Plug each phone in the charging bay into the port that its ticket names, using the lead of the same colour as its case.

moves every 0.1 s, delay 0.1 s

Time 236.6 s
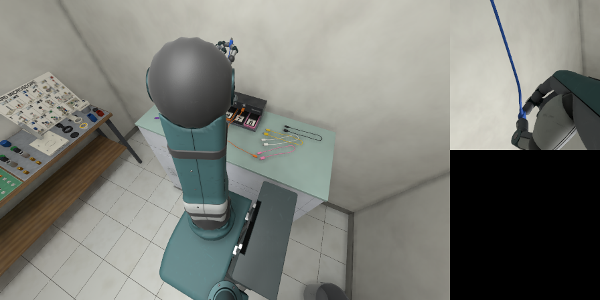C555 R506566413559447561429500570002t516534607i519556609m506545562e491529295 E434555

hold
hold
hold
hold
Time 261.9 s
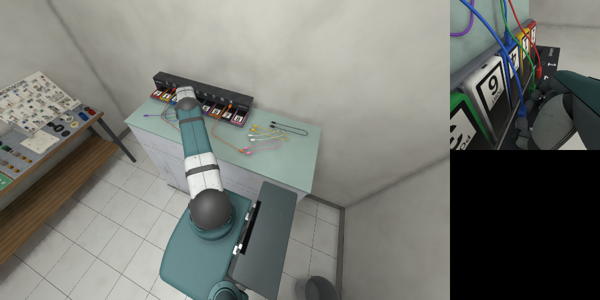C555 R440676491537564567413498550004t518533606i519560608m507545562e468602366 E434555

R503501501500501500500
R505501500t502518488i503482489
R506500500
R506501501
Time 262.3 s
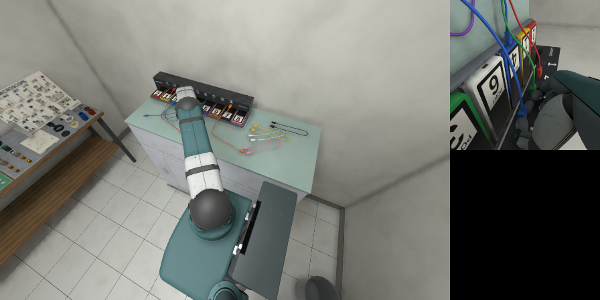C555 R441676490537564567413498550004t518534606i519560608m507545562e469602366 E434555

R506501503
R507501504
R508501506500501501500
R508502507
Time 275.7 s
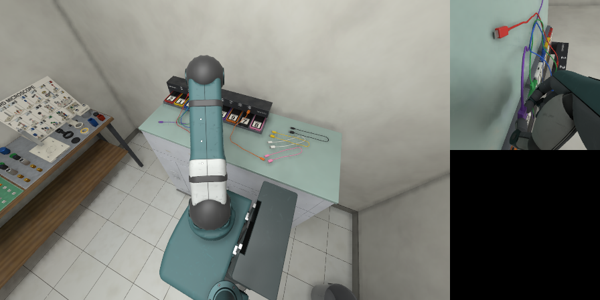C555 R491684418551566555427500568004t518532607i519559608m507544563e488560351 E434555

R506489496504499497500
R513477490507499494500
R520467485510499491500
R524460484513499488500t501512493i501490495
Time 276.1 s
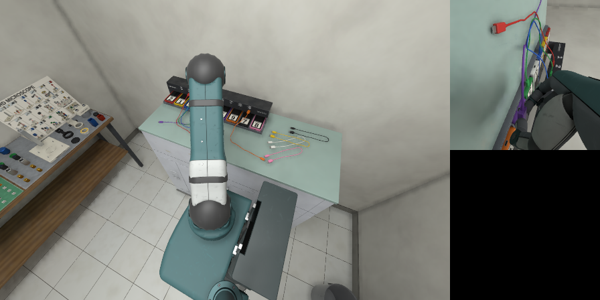C555 R494677415554559560426499567004t518533607i519559608m507544563e490556347 E434555

R524456485515499487500t502514491i502488493
R522454488515500486500t502516490i503486492
R516451494515499486500t502518489i503484491
R510448500515499487500t502520487i504482489
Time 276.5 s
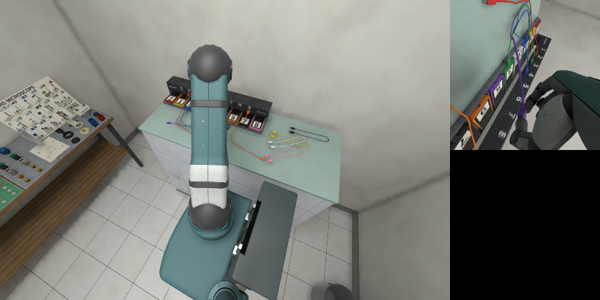C555 R503657410562534571425500566004t518533607i518559608m507544563e493547338 E434555

R506447503515499487500t502521486i504482488
R505448504515499487500
R505448504515500486500
R505448505516501486500t502519488i503483490m500501499
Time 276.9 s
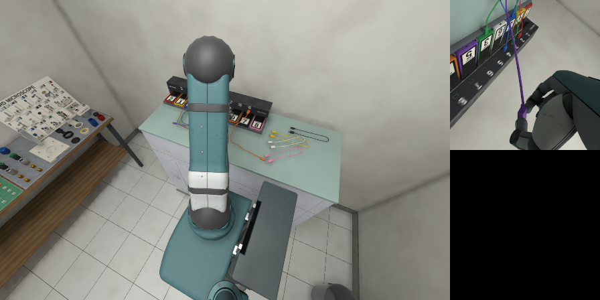C555 R506634411565506576424500565004t518533607i519559608m507544563e493540328 E434555

R504448505516501487500t502516489i503485491
R504448504515502487500t502518488i503483490
R503451503513502488500t502520486i504481488
R503456502512502490500
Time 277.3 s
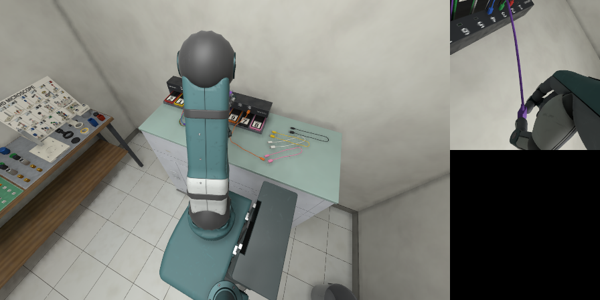C555 R507610413564477573425500566004t518533607i518559608m507545562e493536319 E434555

R502463500510502492500
R501469499507502494500t502519488i504483490
R500473497505501495500t501515490i503486492
R500476496504501497500t500511493i502490495m500500499
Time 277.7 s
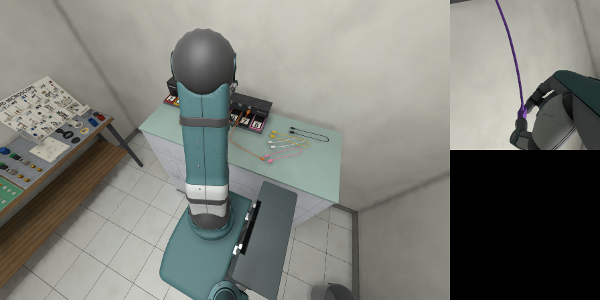C555 R508595413563462568427500568004t518533607i518559608m507545562e492533312 E434555

R500479496503501497500t500509494i502492496
R500480496503501497500
R499480495503501498500m500500501
R499479495503500498500
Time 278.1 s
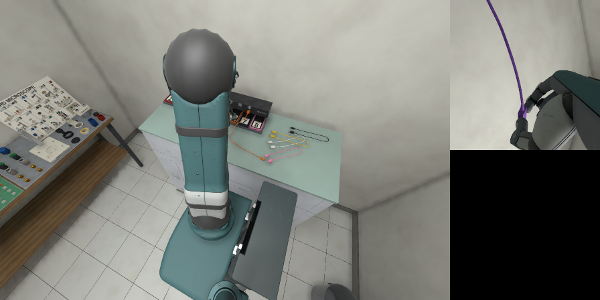C555 R508585411562456565428500569004t517533606i519560608m507545561e492531305 E434555

R499479495502501498500
R499479495502501498500
R499480495502501498500
R499480496502501498500
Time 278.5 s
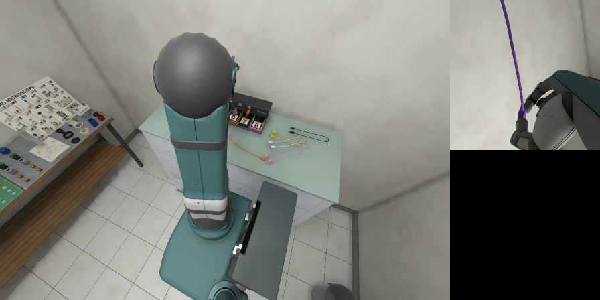C555 R507576409561452563428500570004t517533606i519560608m507545562e491529297 E434555

R499479496503501498500
R499480495503501498500
R500484496
R500489497501500499500
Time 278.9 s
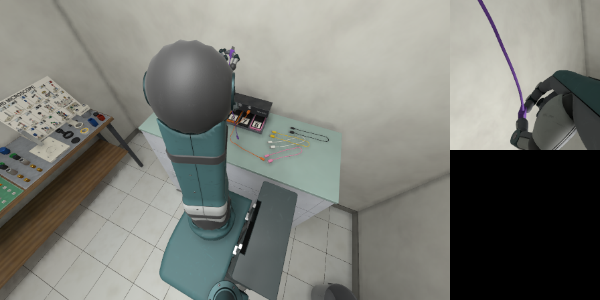C555 R507568406560448560429500571004t517533606i519560608m507545562e491529290 E434555

R500493499
hold
R500500500
hold
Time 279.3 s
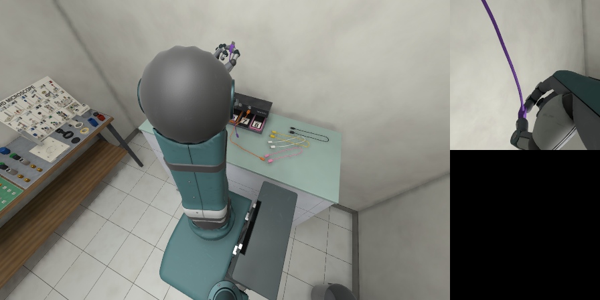C555 R507565406560447560429500571004t517533606i519560608m507545562e491528289 E434555

hold
hold
hold
hold
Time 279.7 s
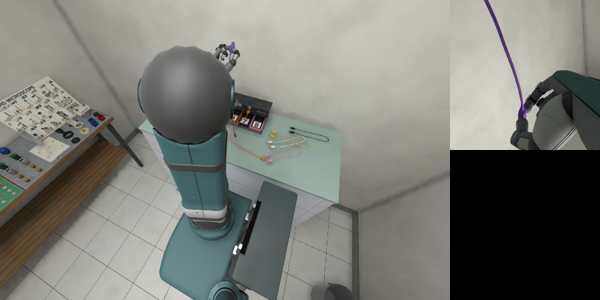C555 R507565406560447560429500571004t517533606i519560608m507545562e491528289 E434555

hold
hold
hold
hold
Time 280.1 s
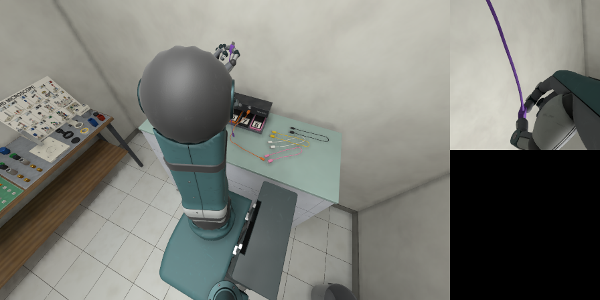C555 R507565406560447560429500571004t517533606i519560608m507545562e491528289 E434555

R488500506500497500500
R475500512500494500500
R463500519500492500500
R455500522500490499500t502510494i501490495
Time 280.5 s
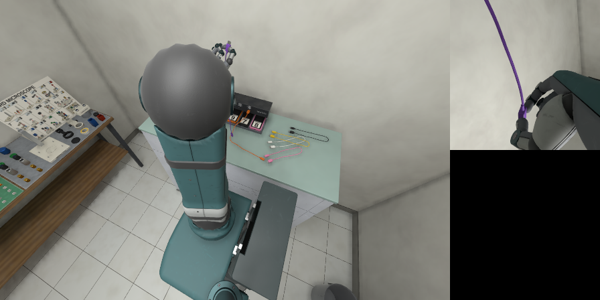C555 R500565409557447563426499567004t517533606i519560608m507545562e490529293 E434555

R451500523500489499500
R449500523500489500500t502512492i501488494
R449500524500490500500t502515491i502486493
R448500524500490500500t502517489i503484491
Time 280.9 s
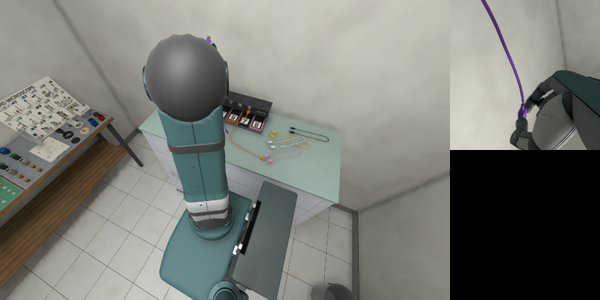C555 R481565420547447570417499555005t518533606i518560608m507545562e488530302 E434555

R448500523500491499500t502518488i504483490
R448500522499491499500t502520487i503481488
R448500522499491500500
R448499523500492500500
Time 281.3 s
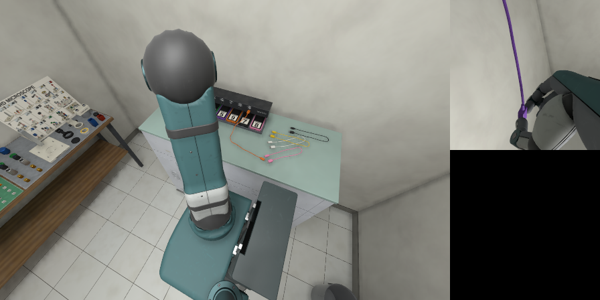C555 R460565430538447576410500544004t518533606i519560608m507545562e482533312 E434555

R448500523500492500500t503520486i503481488
R448500523500492500500
R448500522500493499500
R448500522500493499500
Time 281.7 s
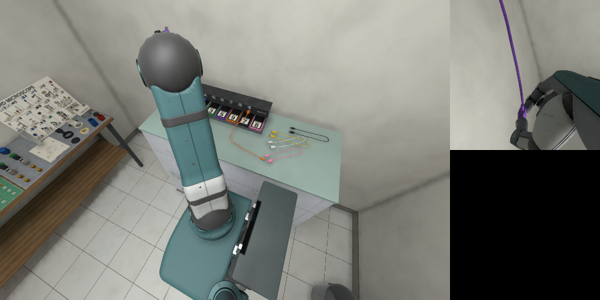C555 R439565441530447579406499534004t518533606i519560608m507545562e475538322 E434555

R448500522500493500500
R448500522500494500500
R448500522499494499500
R451500521499495499500
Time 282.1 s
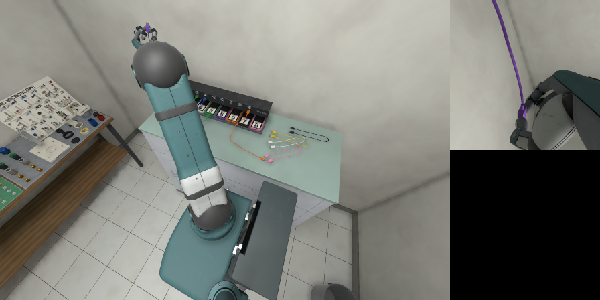C555 R418565451523447581404499526004t518534607i519560608m507545562e467546331 E434555

R459499517500496500500
R469500512500497500500
R482500505
R493499500
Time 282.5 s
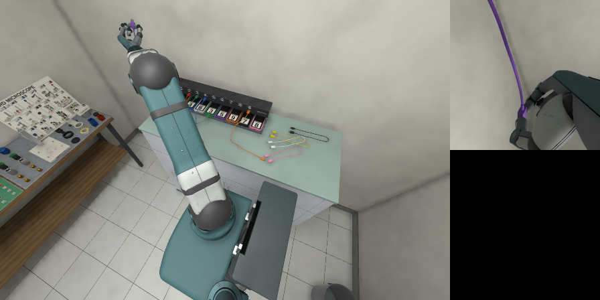C555 R404566458518447583402500521004t518534607i519560608m507545562e461553336 E434555

Rt502519487i503482489
Rt501515490i502486492m500500499
Rt500511493i501490495
R499500500500500500500t500509494i501491496
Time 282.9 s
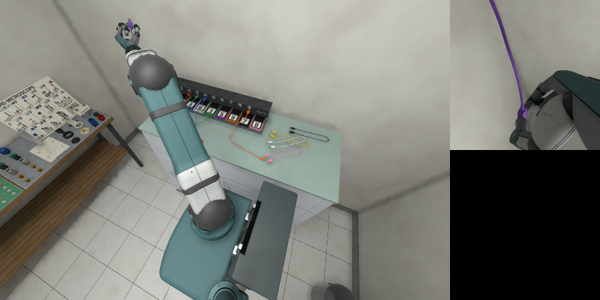C555 R403565458518447583402500521004t518533607i518560608m507545562e461553336 E434555

hold
R499500500m500500501
hold
hold
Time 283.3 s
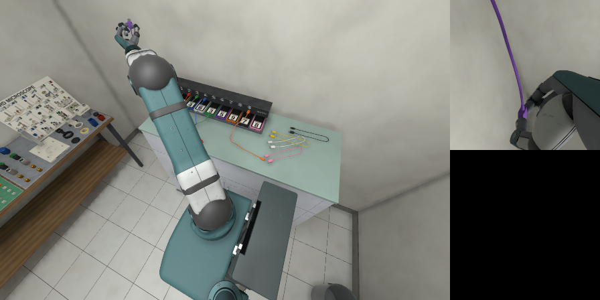C555 R402565458518447583402500521004t518533606i518560608m507545562e461553337 E434555

hold
hold
B499500500
B491500500
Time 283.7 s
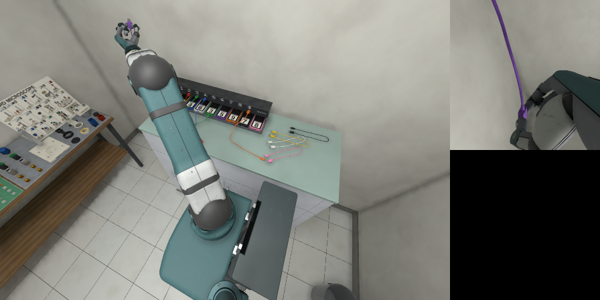C555 R402565458518447583402500521005t518533606i518560608m507545563e461553337 E434555

B478500501
B462500502
B450500503
B444500503
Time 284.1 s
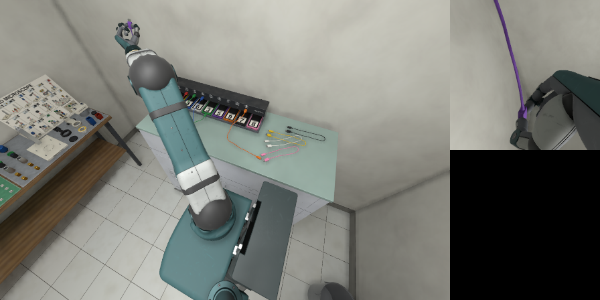C555 R403566458518447583402500521005t518533606i518560608m507545563e464553335 E434555

B444500503
B448500503
B458500503
B472500502
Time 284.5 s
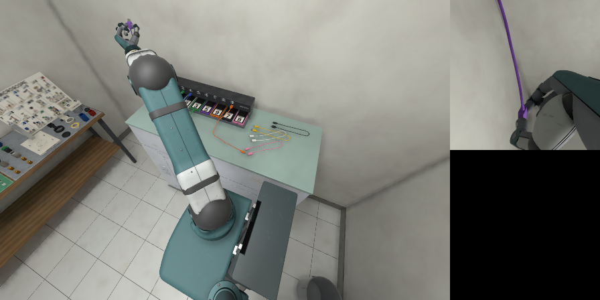C555 R402565458518447583402500521005t518533606i518560608m507545563e462553336 E434555

B487500501
hold
hold
hold
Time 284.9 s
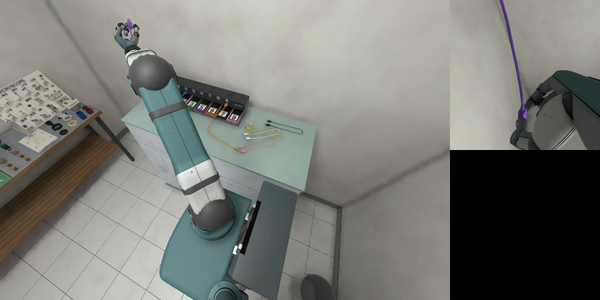C555 R402566458517447583402500521005t518533606i518560608m507545563e461553336 E434555

hold
hold
hold
hold
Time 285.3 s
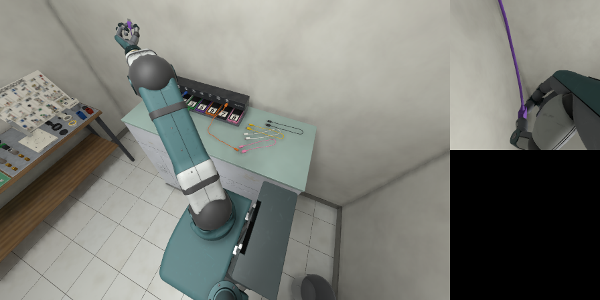C555 R402565458518447583402500521005t518533606i518560608m507545563e461553337 E434555

hold
hold
hold
hold
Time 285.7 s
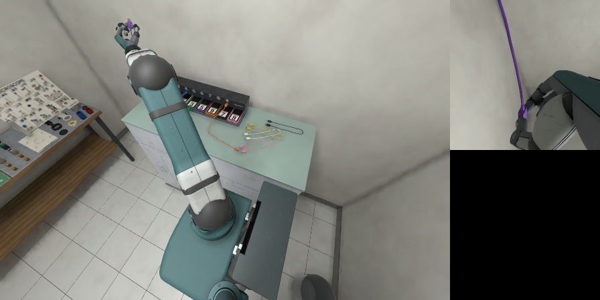C555 R402565458518447583402500521005t518533606i518560608m507545563e461553337 E434555

R487500500500498500500
R473500500500497500500
R460501500500495500500
R452500500500494500500
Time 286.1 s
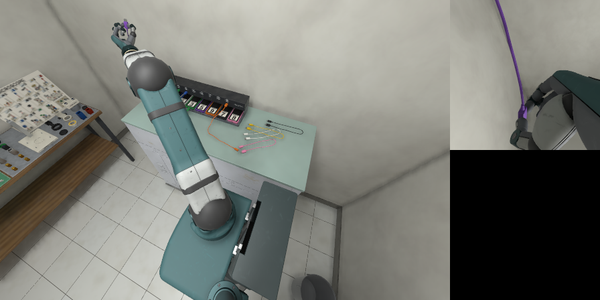C555 R395565458515447583402500518005t518533606i518560608m507545563e457557338 E434555

R448500499500494500500t500510494i502490495
R446500498500494500500t501512492i503488493
R446500498500494500500t501514491i503486492
R447500498499494500500t502516490i503484491
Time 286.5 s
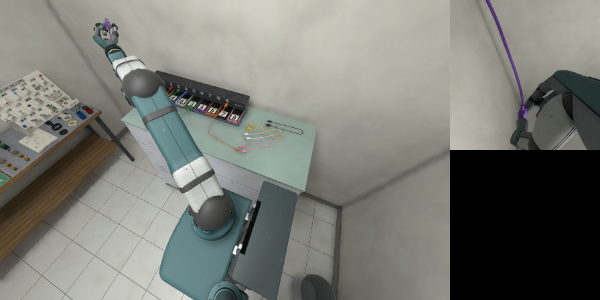C555 R373565459508447584400500509004t517534606i520560608m507545563e447568342 E434555

R456500498499495500500t502518489i501483490
R468500498500497500500t503520488i503481488
R483501497500498500500t503520487
R495502498i504480487
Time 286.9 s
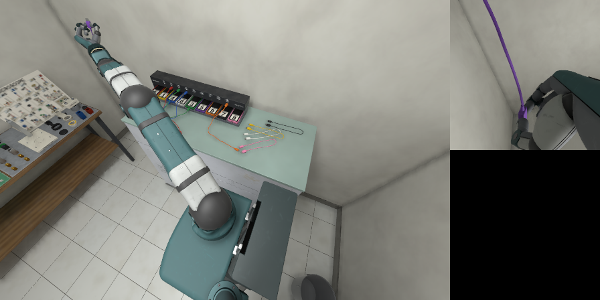C555 R357566459503447585400500503004t517534606i518560609m507545563e441578344 E434555

R500502498t503516489i504483490
R501502499t502512492i503487493m500500499
R501503500t502509494i502490495
R501503501
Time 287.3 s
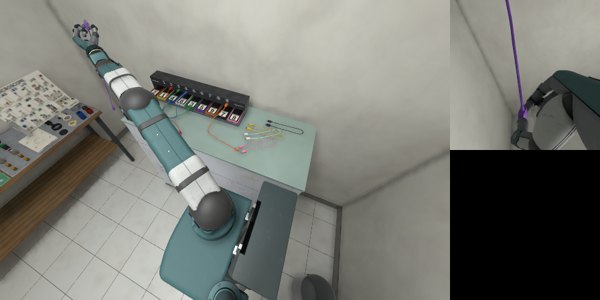C555 R357567458503447585400500503004t517534606i520560609m507545562e441578344 E434555

R502503500i500491495
R503503500
R503503500
R502504501
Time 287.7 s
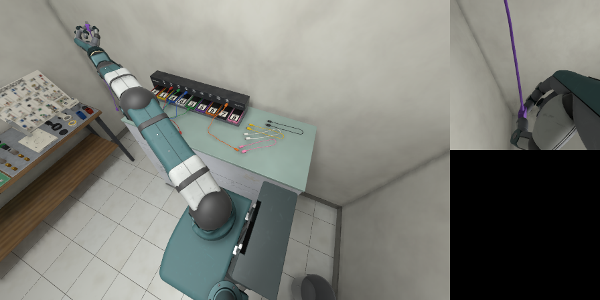C555 R358568458503447585400500503004t517534606i519560609m507545562e441577344 E434555

R502504501500501500500
R503504500
R504504500
R504505500
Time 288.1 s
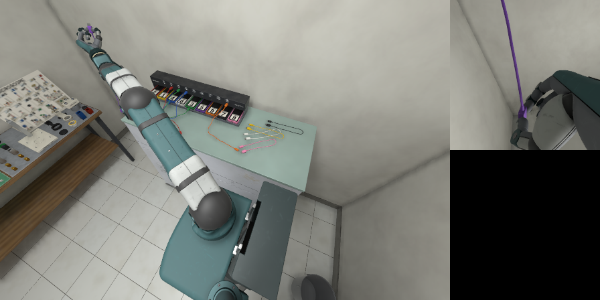C555 R359570458503447585400500504004t517534606i519560608m507545562e441577344 E434555

R504507501
R505508501500501500500
R506510501
R508512500500501500500
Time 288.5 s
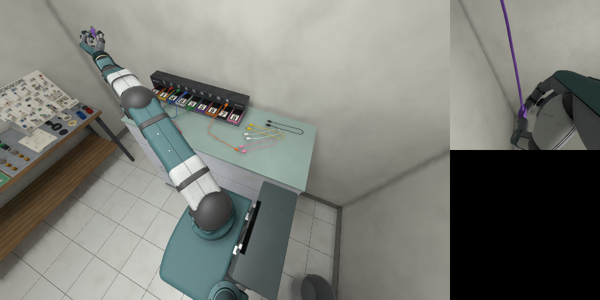C555 R361573459504447585400500504004t517534606i519560608m507545562e442577344 E434555

R516512498499501500500
R525513496497502500500
R536515494496502500500i501490495m500500501
R544518493495503500500t501512493i501488493
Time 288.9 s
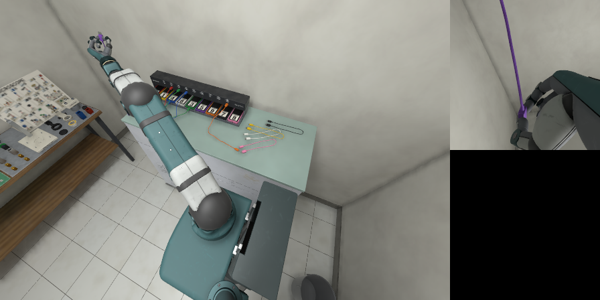C555 R369579457505450586400500506004t517534606i519560608m507545562e446569342 E434555

R547520494494503500500t502514492i502486492
R547521494494504501500t502516490i503484490
R547524496493504501500t502518489i504482489
R544528498490503501500t503520487i503480487
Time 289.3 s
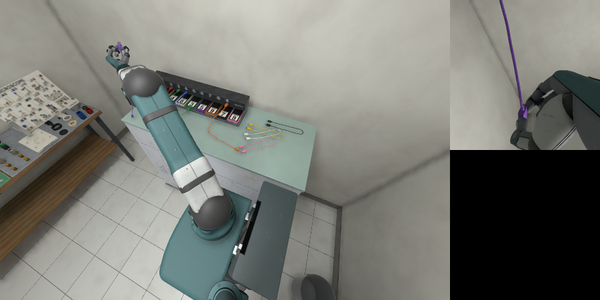C555 R388588454509457590401500510004t517534606i520560608m507545563e454559339 E434555

R538534502486503502500
R532540506483502502500
R528544508482502502500t502518488i503482488
R526545508481503503500t502519488i503481488
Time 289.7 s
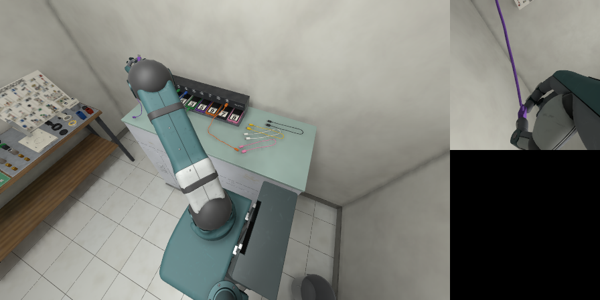C555 R402604455513477596401501514004t518534606i519560609m507545563e459557340 E434555

R526544507481503503500t502518488i503482488
R526544507481504503500t503519488i503481488
R526544507481505503500t503518488i503482488
R525543507481505504500i503481488
